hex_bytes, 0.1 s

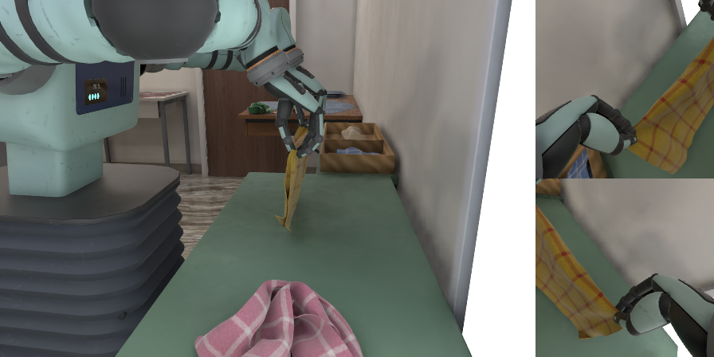R 40 141 621, -12 99 1, 99 12 -6, 0, tips 12 36 102, 17 47 104, 3 49 104. L 77 134 842, -12 99 3, -96 -12 26, 0, tips 14 -36 103, 18 -43 104, 4 -44 105. Base. Camera 297, 0 29 96, 100 1 0

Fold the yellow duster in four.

80A78382683A7F8801FFF80080080080080080080080080080D8788287C7802801FFF800800800800800800800800800800800800
